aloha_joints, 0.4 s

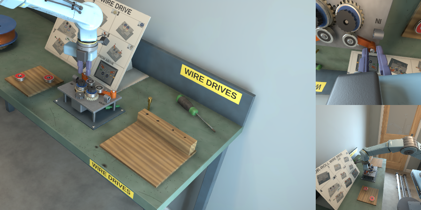R joints -33 61 -44 71 19 76 125, 681 128 89, -2 -2 -100, -35 94 -1, 18. Torso joints 520. Base. Camera -2 -619 707, 68 44 -59, 62 -77 14
[-0.574, 1.061, -0.760, 1.239, 0.338, 1.331, 2.185, 0.25, 0.520, 0.000, 0.000, 0.000]

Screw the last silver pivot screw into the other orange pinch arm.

[-0.464, 1.007, -0.510, 1.205, 0.133, 1.249, 1.441, 0.23, 0.520, 0.000, 0.000, 0.000]
